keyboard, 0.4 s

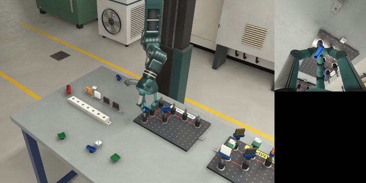R 58 820 1009, -1 100 -5, 63 4 77, 15, tips 0 -19 152, 12 7 152, -12 7 152. Base. Camera 1768, 1 59 81, 100 -2 0

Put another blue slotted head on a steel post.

> r4 z5 thumb 0 -10 3 index 3 5 2 middle -3 6 2
